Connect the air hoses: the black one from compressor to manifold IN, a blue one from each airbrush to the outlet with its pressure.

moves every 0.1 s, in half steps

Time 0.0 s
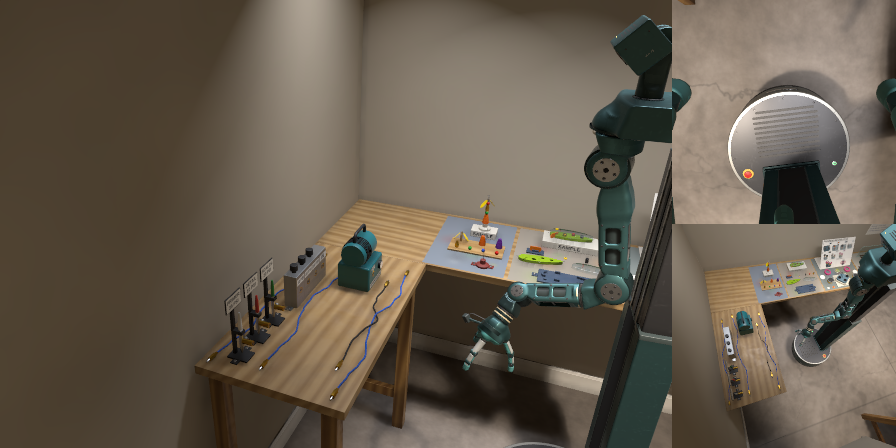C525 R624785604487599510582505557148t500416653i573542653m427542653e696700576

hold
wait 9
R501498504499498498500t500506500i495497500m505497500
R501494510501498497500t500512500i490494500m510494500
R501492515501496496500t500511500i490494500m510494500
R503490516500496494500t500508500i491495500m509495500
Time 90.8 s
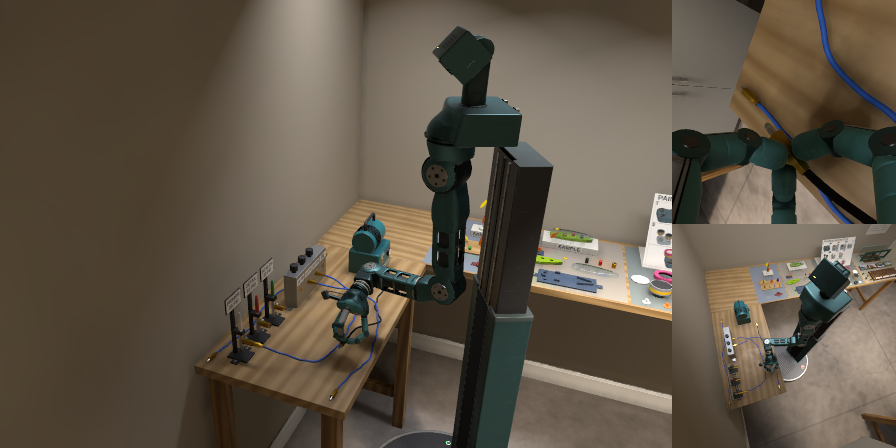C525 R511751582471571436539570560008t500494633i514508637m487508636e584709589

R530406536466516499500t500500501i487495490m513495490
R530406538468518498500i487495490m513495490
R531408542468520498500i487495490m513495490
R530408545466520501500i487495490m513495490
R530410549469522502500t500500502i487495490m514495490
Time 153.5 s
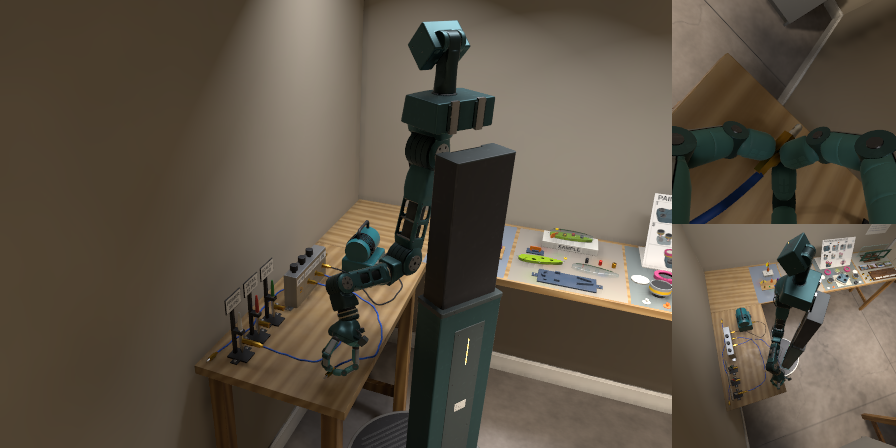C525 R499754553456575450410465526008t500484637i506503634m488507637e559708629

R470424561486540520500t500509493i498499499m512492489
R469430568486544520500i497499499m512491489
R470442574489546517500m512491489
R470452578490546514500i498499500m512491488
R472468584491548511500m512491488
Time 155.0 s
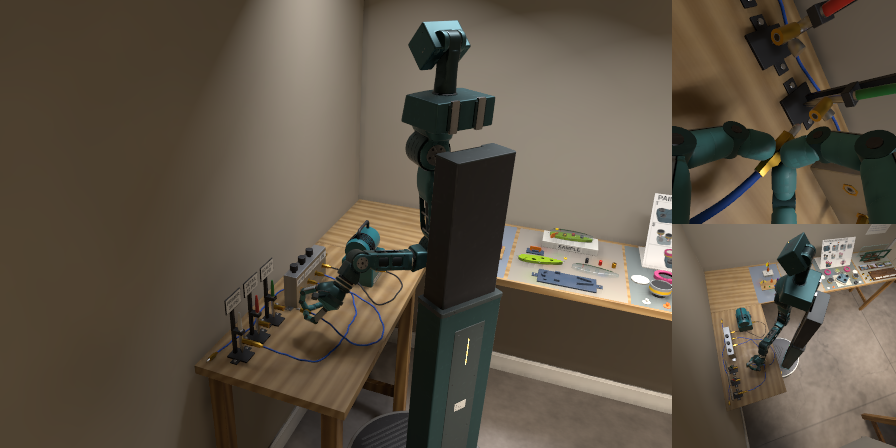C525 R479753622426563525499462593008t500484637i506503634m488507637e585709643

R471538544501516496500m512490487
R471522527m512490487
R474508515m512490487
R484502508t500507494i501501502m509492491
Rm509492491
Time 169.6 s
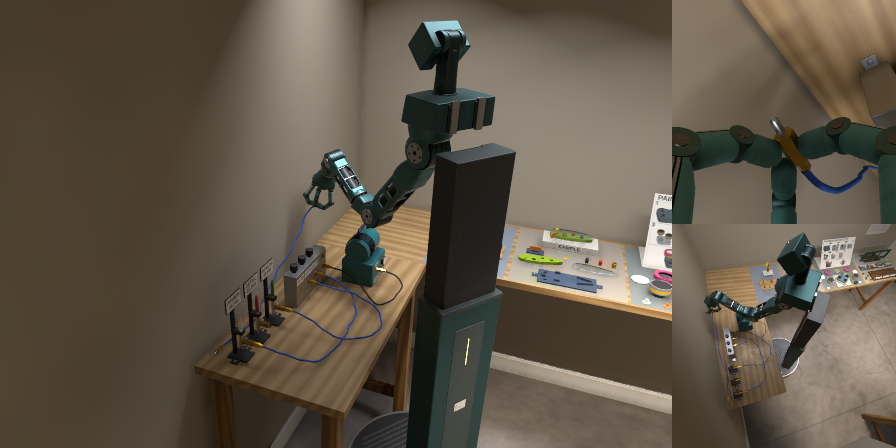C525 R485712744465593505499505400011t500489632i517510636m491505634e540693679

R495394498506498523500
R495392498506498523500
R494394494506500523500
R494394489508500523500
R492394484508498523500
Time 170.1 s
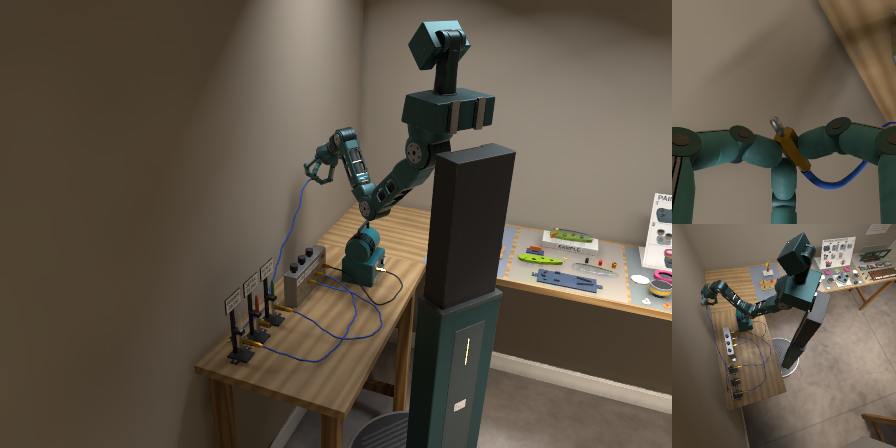C525 R483683743445583511498511401011t500489632i517510636m491505634e538688685

R489396481509498525500
R486398477509500525500
R482398472509500525500
R481398469510500524500
R480402467510500522500
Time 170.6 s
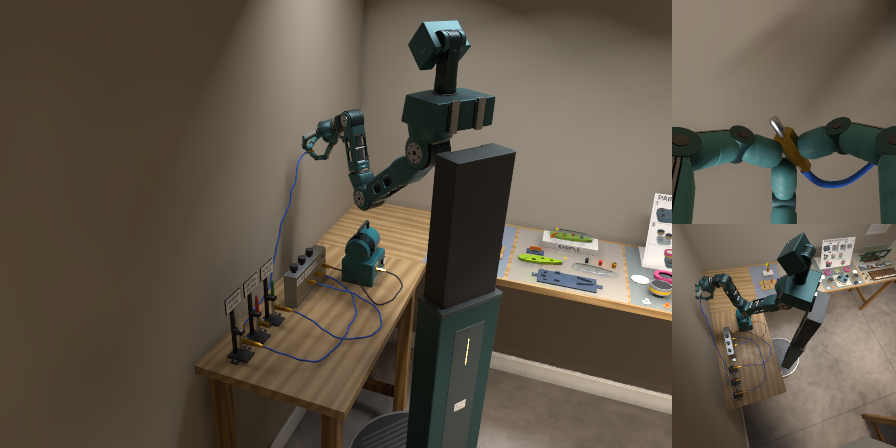C525 R479655736428567517495519402011t500489632i517510636m491505634e533681690

R479402463508500523500
R479402463509500525500
R482410466508500523500
R483418470505500521500
R484428472505500520500
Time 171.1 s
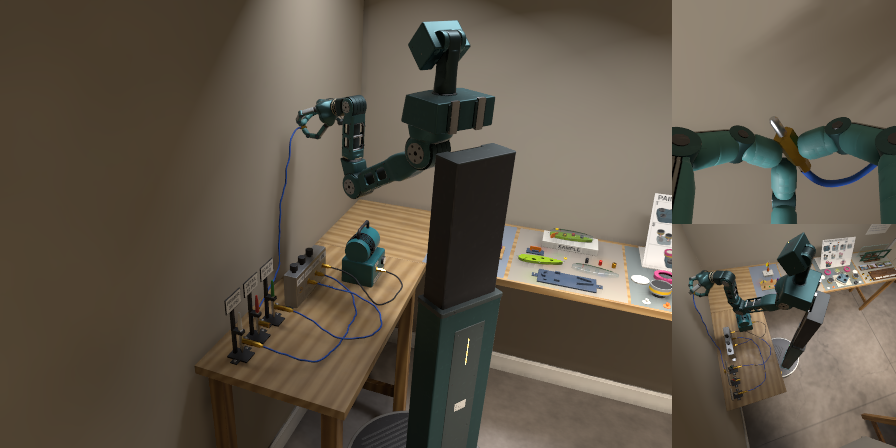C525 R473630727416550522490525404011t500489632i517510636m491505634e524671693

R485432476504500518500
R485434476503500516500
R486434477501500516500
R486434477502500518500
R488434479502500518500
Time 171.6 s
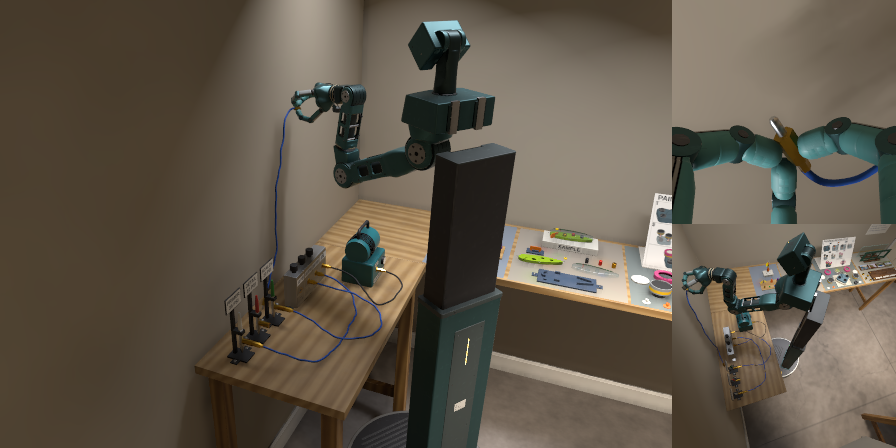C525 R469611721409535523485526404011t500489632i517510636m491505634e516661693

R488434477501498516500
R488434479500498517500
R486430479498498518500
R485424476496498518500
R486412473492496520500
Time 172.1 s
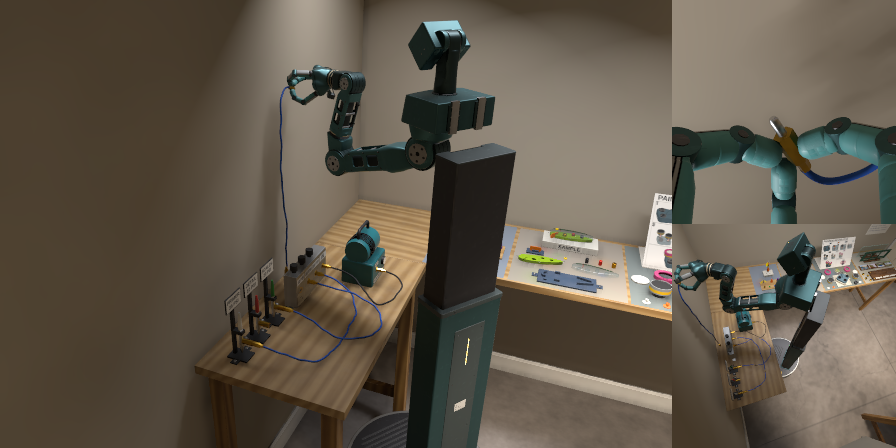C525 R465592715404520522483522404011t500489632i517510636m491505634e509649692

R487404469489494523500
R487398469484488522500
R489398468482484521500
R494404464479476520500
R498412458481468517500
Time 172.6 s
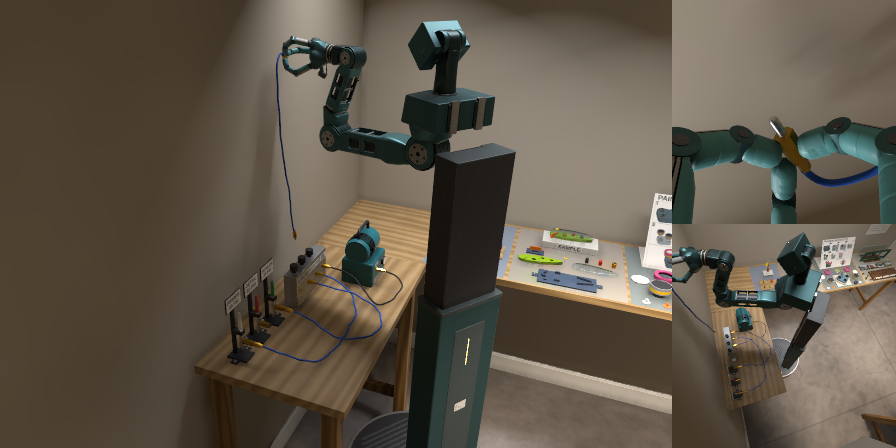C525 R462565705400503507493505400011t500489632i517510636m491505634e506628694

R506430458483466512500
R515452457488464508500
R519474457494464506500
R522490459499466504500
R524508460505466502500
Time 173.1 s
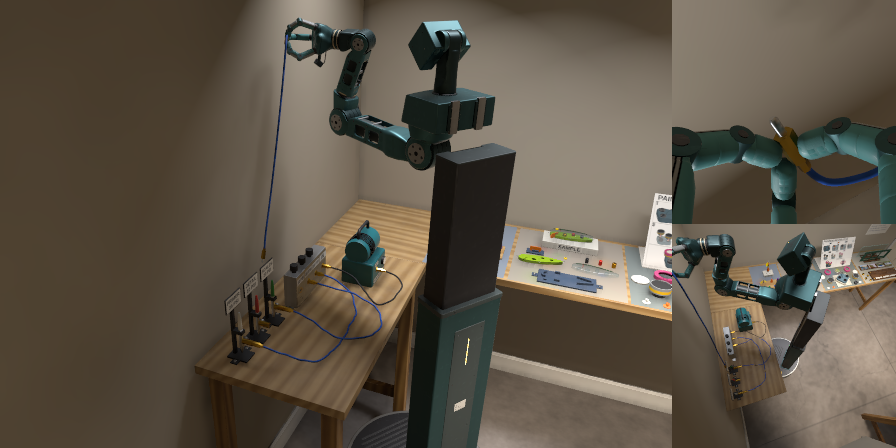C525 R465553693403495476524497403011t500489632i517510636m491505634e514619702

R524526460511466501500
R522550459516466499500
R519572462523466498500
R512584466525470498500
R503584473525476498500
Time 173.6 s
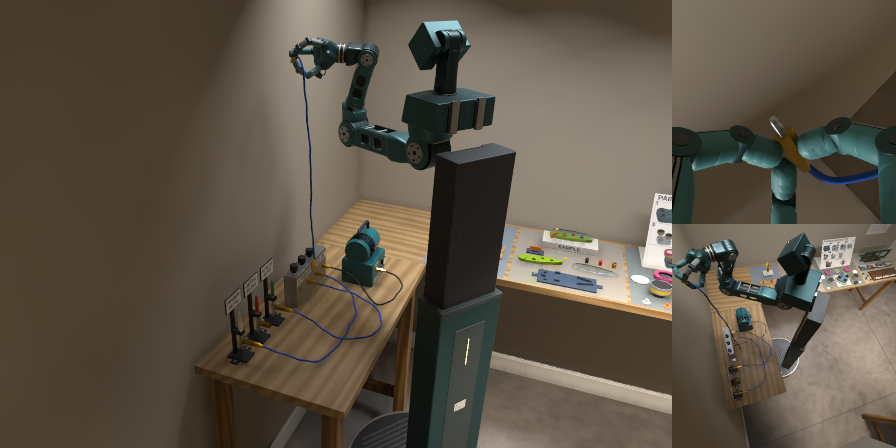C525 R471568682414503448552511415011t500489632i517510636m491505634e521633708

R500564481518482498500
R499542490512488498500
R501520496
hold
R500498500499500498500
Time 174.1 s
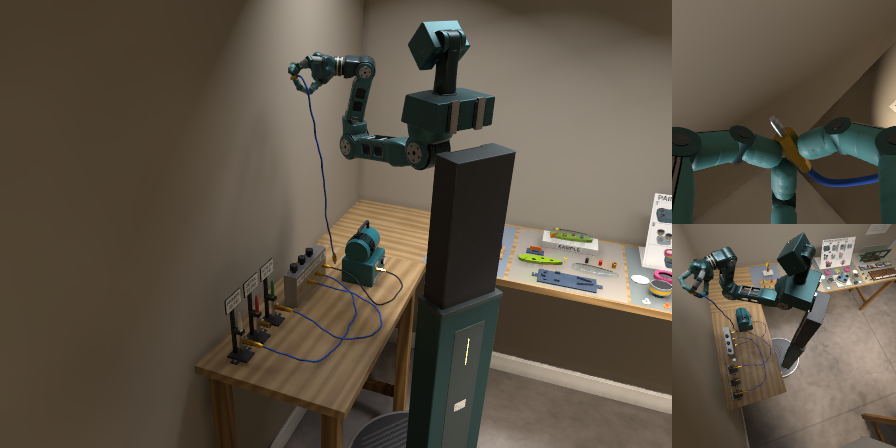C525 R471578679420509441559519422011t500489632i517510636m491505634e522642707

hold
hold
hold
hold
hold
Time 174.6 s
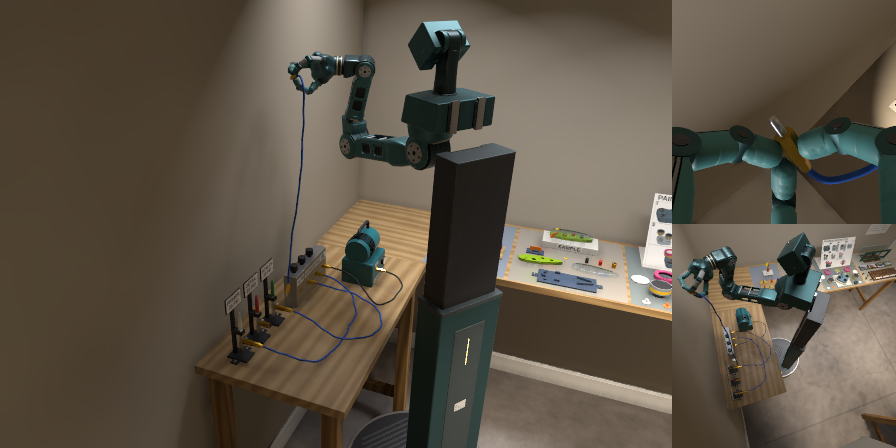C525 R471578679420510441560518422011t500489632i517510636m491505634e522641707

hold
hold
hold
hold
hold
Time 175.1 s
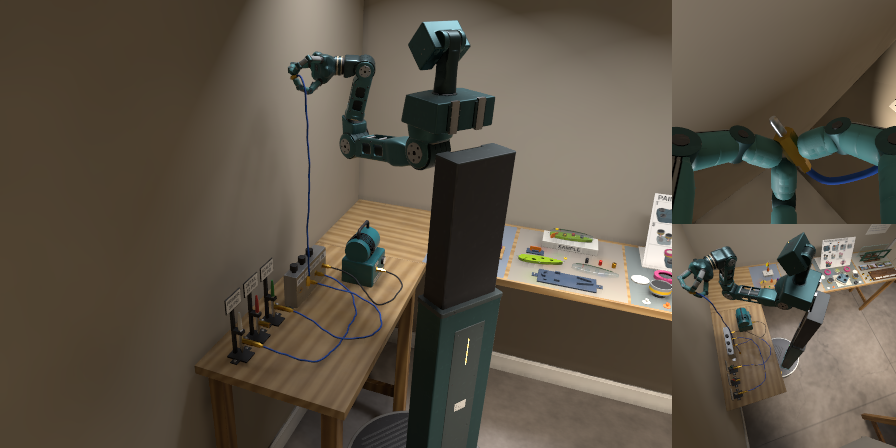C525 R471578679420509441560518422011t500489632i517510636m491505634e522641707

hold
hold
hold
hold
hold
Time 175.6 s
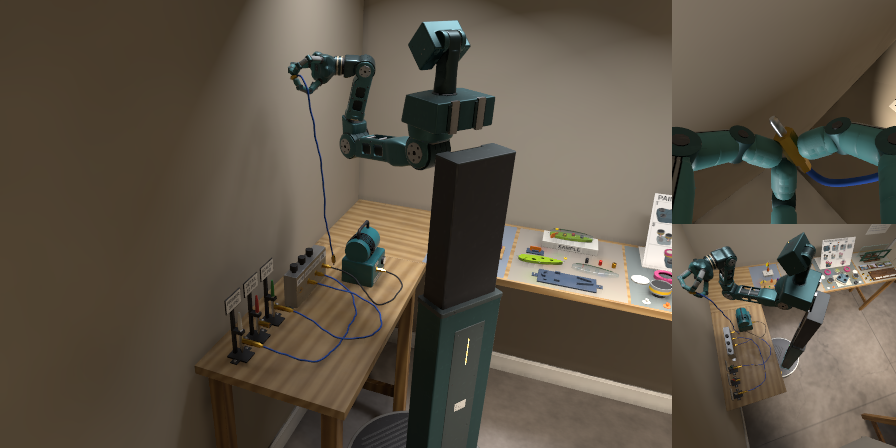C525 R471578679420509441560518422011t500489632i517510636m491505634e522641707

hold
hold
hold
R501512496502498499500
R499530492508494497500
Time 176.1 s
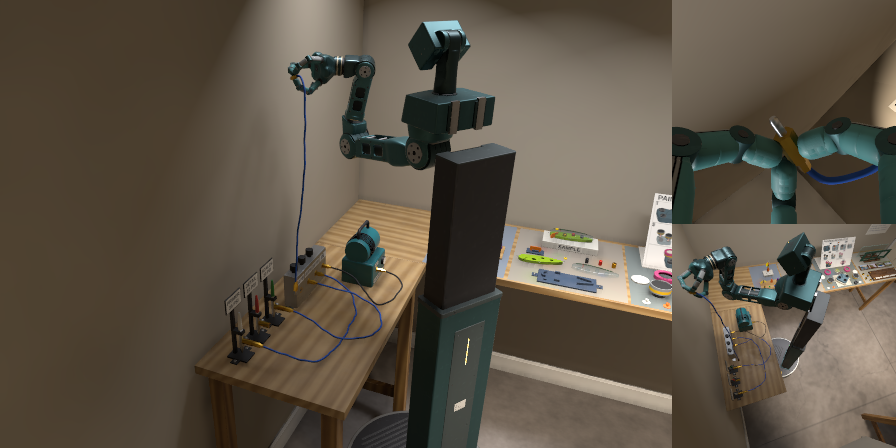C525 R471579678420510441560518422011t500489632i517510636m491505634e522642707

R495556487514488497500
R493578479518484496500
R490592470519482493500
R487596462518482492500
R487594456518484490500
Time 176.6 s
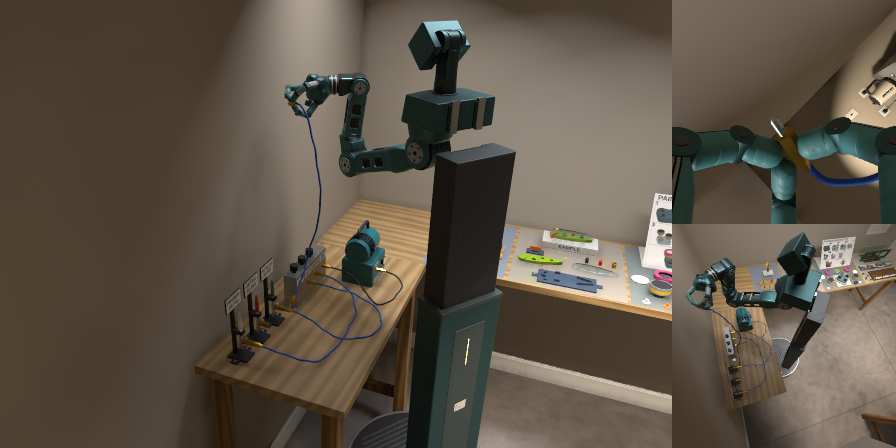C525 R469600672430523433571526435011t500489632i517510636m491505634e521657700

R487592450517486488500
R487588443515488488500
R487586437514488487500
R485582433513492487500
R484580429513494487500
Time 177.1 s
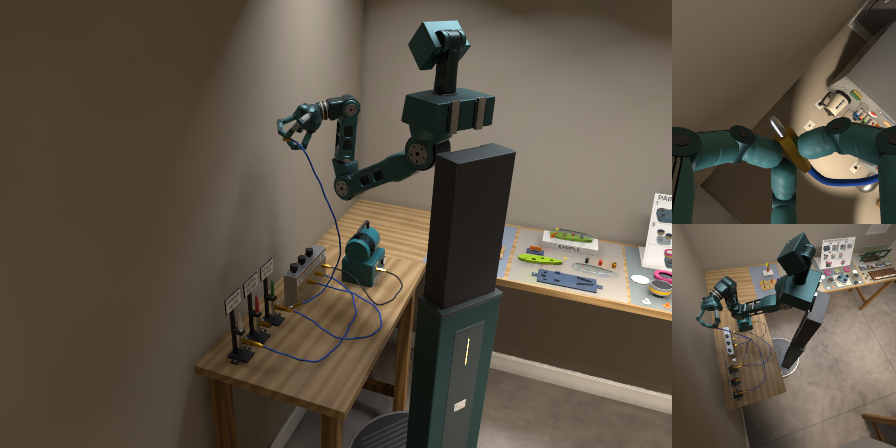C525 R466624656440539430580526446011t500489632i517510636m491505634e517672684

R485578427512494485500
R485576427512496485500
R485574427512498485500
R486574424512498485500
R488576424512500485500
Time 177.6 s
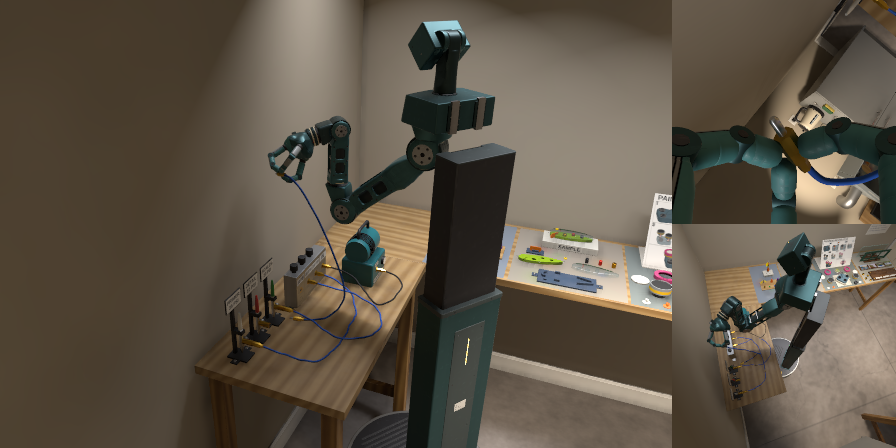C525 R462646636449554433585521452011t500489632i517510636m491505634e514683663

R490576423512502485500
R493576424514502485500
R496578427516502484500
R502580432518502485500
R509582433518500485500
